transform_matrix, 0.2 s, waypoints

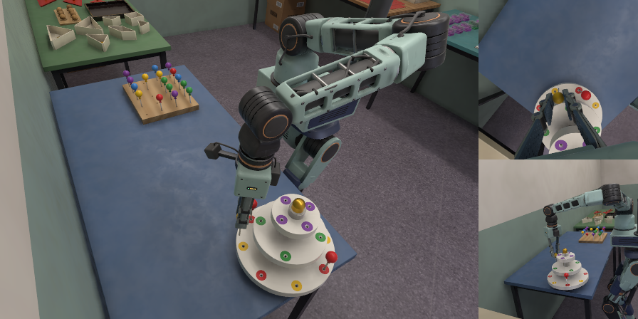R 417 333 153, 4 -3 -100, -55 -83 0, 24. Base. Camera 648 637 701, -40 -59 -70, -86 51 7
matrix: 0.833 -0.552 0.040 0.417 -0.551 -0.834 -0.032 0.333 0.051 0.004 -0.999 0.153; gripper: 0.024
base: 0.000 0.000 0.000

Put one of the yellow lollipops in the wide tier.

matrix: 0.836 -0.547 0.038 0.416 -0.547 -0.837 -0.022 0.351 0.044 -0.002 -0.999 0.152; gripper: 0.021
